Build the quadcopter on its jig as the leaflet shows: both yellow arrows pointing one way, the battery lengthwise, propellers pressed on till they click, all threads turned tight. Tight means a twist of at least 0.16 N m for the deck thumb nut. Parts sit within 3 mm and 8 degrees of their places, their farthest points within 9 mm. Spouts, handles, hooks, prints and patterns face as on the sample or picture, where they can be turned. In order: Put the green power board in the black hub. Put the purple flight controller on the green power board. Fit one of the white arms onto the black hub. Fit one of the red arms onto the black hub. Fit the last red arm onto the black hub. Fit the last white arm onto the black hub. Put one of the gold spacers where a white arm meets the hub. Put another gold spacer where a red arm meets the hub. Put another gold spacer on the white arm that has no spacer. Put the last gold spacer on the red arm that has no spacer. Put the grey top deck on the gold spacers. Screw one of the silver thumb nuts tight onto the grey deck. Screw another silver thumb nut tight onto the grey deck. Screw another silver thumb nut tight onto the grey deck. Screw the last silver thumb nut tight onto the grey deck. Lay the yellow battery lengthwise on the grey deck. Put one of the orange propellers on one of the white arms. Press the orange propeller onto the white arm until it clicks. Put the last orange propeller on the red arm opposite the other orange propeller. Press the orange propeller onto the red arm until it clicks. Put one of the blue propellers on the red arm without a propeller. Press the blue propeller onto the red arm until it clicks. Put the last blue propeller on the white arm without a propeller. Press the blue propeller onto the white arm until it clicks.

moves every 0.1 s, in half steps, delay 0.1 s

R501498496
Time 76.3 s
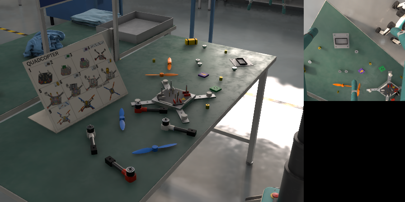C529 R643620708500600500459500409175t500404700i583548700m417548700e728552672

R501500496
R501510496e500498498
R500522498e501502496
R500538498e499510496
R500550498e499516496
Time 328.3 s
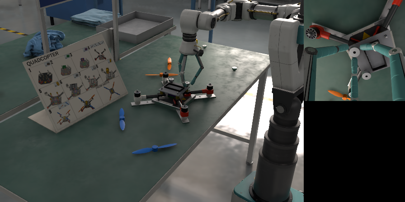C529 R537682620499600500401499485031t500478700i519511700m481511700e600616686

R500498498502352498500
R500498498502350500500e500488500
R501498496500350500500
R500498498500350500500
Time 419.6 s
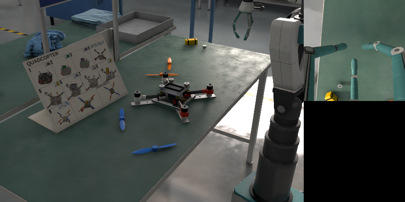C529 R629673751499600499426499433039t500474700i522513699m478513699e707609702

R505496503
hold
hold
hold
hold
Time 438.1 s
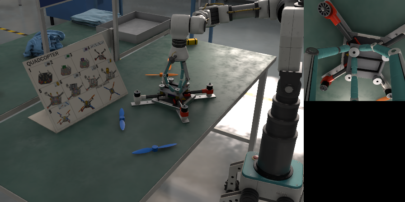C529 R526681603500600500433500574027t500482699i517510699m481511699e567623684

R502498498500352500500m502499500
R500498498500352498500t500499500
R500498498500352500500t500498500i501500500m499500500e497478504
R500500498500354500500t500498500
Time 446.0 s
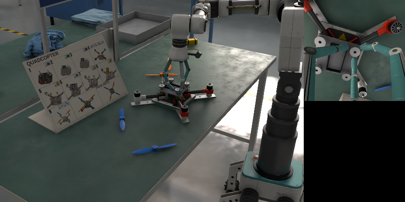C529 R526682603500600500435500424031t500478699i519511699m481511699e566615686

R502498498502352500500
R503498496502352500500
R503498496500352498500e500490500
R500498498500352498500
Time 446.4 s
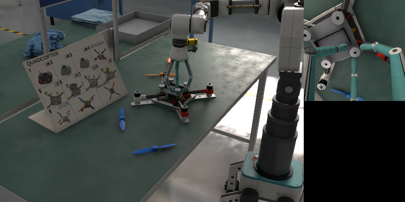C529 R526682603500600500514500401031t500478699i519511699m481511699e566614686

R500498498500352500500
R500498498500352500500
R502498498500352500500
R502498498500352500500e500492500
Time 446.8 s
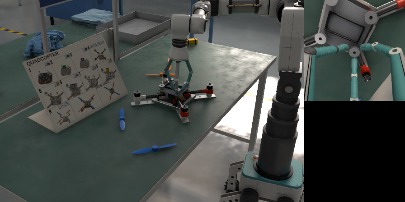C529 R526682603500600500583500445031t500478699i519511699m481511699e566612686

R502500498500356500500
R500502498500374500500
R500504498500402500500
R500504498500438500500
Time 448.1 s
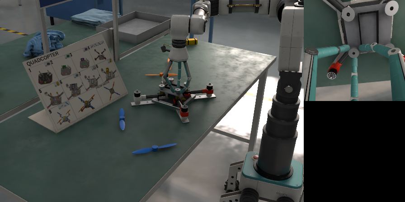C529 R526682604500600500595500530024t500482699i516509699m484510699e566612686

R502500498500616500500i497499501m499500500
R500498498500636500500t500499500i501501501
R500500498500644500500t500504498i495497498m507494497
R500500498500648500500t500509497i490494496m515490495
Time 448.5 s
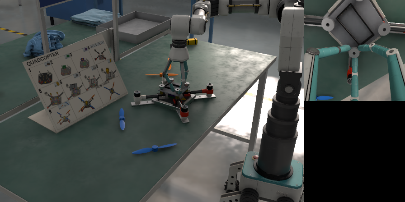C529 R526682603500600500594500467022t500482699i514507699m484511700e566612686

R502498498500648500500t500513496i484492494m518489494e500504500
R502498498500648500500i482493493
R502498498500648500500i482495493m515488493
R502498498500650500500m515487493
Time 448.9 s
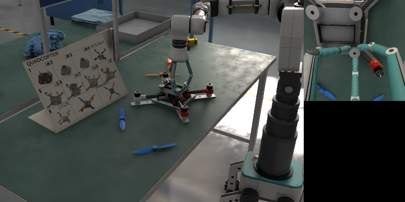C529 R526682603500600500538500408018t500485698i514505699m487510699e566613686

R500498498500650500500
R500498498500648500500e500508498
R500498498500648500500
R500498500500648500500i481496494m515487494
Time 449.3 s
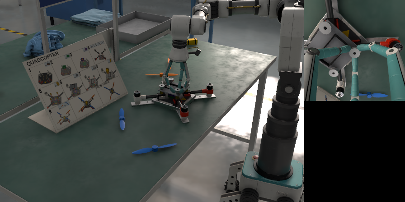C529 R526682603500600500456500410018t500485698i514505699m487510699e566615686

R500498500500648500500
R500498500500648500500e500508498
R500498500502650500500
R500498500502650500500
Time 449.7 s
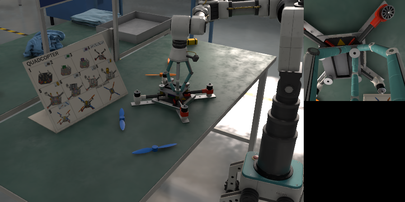C529 R526682603500600500404500473018t500485698i514505699m487510699e567617686

R500498500500650500500
R500498502500648500500i480497493m515486493e502514500
R502498502500648502500
R502498502500648500500
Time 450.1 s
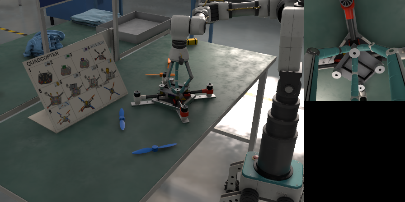C529 R526682603500600500416500555018t500485698i514506699m487509699e567619685

R504498503500644500500
R504498503500626500500e500512498
R504498503502600500500
R504498501502562500500
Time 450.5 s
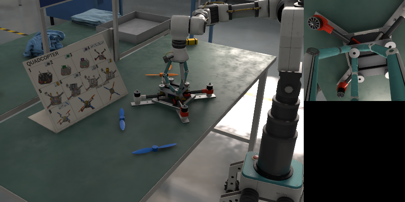C529 R526683603500600500479500598018t500485698i513506699m486509699e567622685

hold
hold
Ri481498494m516488493
hold
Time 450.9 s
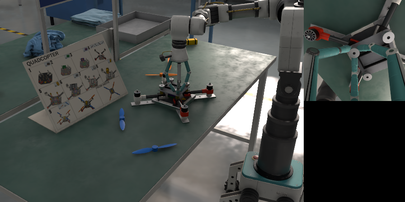C529 R526683603500600500499500600018t500484699i513506698m486509699e567622684

hold
R504496501500498500500t500506498i491499497m508494497
R504496501500492500500t500499500i500499500m501500500
R504494501500472500500i501500500m499500500
R504494501500446500500t500499500i501501500m499501500
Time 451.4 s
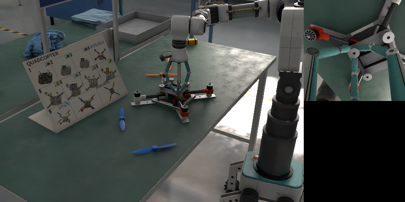C529 R526682603500600500498500600020t500483699i514506699m485509699e567622684

R504494501500412500500t500499500i501502500m498501500
R502496500500382500500t500498500i502502500m498502500
R502496500500362500500m498502500
R500498498500354500500e498480502
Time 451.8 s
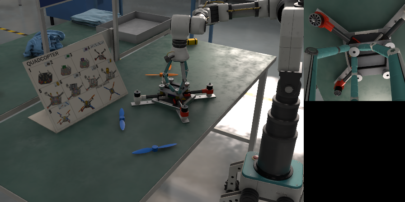C529 R526682603500600500457500591025t500481699i516508699m483510700e567621685

R502498498500352500500i501501500
R500498498500352500500t500499500i502502500m499500500
R502498498500352498500
R500498500502352500500t500499500
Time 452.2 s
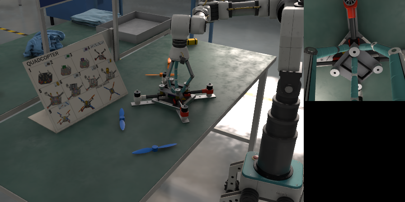C529 R526682603500600500404500529029t500480699i518509699m482511700e567618685

R502498498502352500500
R502498498500352500500t500499501e498486502
R502498498500352498500
R500498498500352498500i500501500
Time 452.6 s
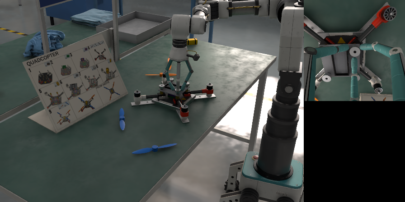C529 R526682603500600500415500448031t500478699i519510699m481511700e566616686

R500498498500352500500
R500498498500352500500e500488500
R502498498500352500500
R502498498500352500500
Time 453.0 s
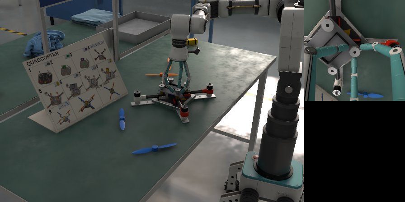C529 R526682603500600500482500402031t500478700i519511699m481511700e566615686

R503500496500352500500
R500498498500352500500
R500498498502352500500e498490498
R500498498502352500500
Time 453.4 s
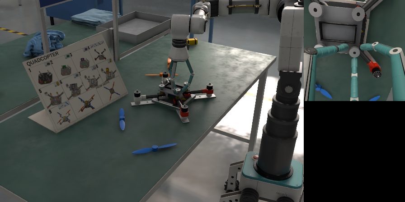C529 R526682603500600500562500421031t500478700i519511699m481511700e566613686

R502498498500352500500
R502498498500356500500
R502502498500376500500
R500504498500402500500e500496500
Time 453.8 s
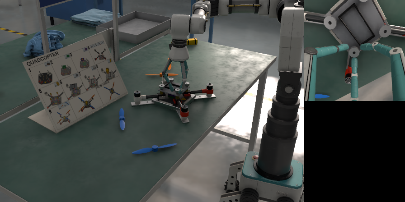C529 R526682603500600500600500493031t500478700i519511699m481511700e566612686

R500504498500438500500
hold
hold
Ri501499501
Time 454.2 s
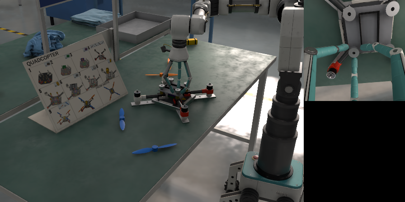C529 R526682603500600500593500537031t500478700i518512699m481511700e566611686

hold
Ri502499501
Rt500506500i497497501m505497500
R500502498500502500500
R501502496500516500500t500506500m505497500
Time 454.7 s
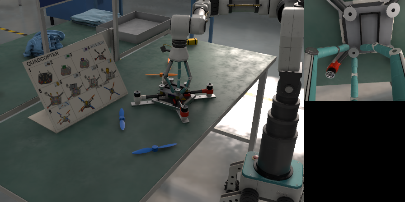C529 R526682604500600500593500538026t500481700i517511700m484510700e566611686

R501502496500538500500t500501500i496496500m501499500
R503502496500572500500t500501499i495497500
R502502498500606500500i495498500m500499499
R502500498500630500500t500503499i498500499m503497499
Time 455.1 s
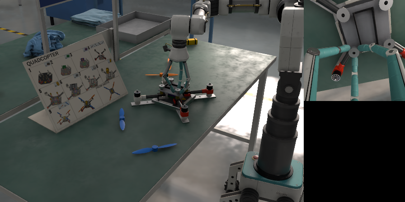C529 R526682603500600500599500514022t500482700i514507700m484510700e566612686

R500500498500642502500t500509498i493496497m510493497e500506500
R500500498500646502500t500514496i486492495m516489494
R500500498500648500500t500515495i482490493m519488492
R502500498500648500500m518487492
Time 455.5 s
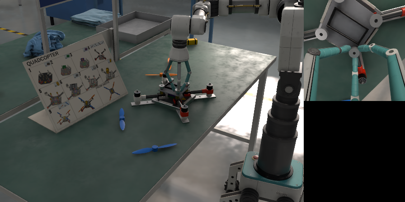C529 R526682603500600500579500439019t500485699i513508699m486510700e566613686

R500498498500648500500i483489493e500506498
R500498498500648500500m517486493
R500498498500648500500
R500498500500648500500
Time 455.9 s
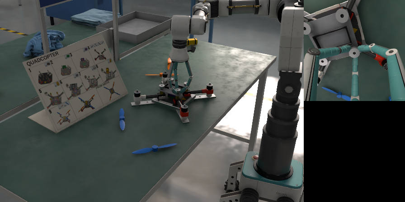C529 R526682603500600500507500400018t500485699i513508699m487510699e566614686

R500498500500648500500e500508498
R500498500500648500500
R502498500502648500500
R502498500502648500500
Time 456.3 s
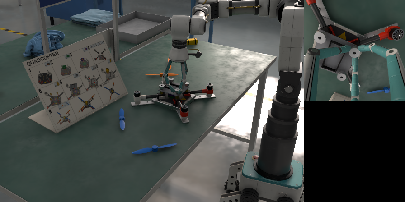C529 R526682603500600500430500428018t500485699i513507699m487510699e567616686

R502498500500650500500e500510500
R502498500500650502500
R502498502500648502500
R502498502500648500500
